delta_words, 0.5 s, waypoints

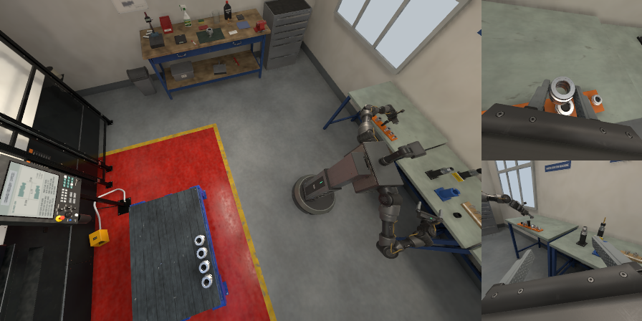R 1454 1311 163, 57 7 82, 80 -28 -53, 110. L 1671 1461 1087, 77 63 1, 2 0 -100, 45. Base. Camera 2422, -1 92 40, 100 1 0

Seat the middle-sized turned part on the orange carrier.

R right 0 L left 71 down 22 away 129 ccw 7 close 10 B500500500
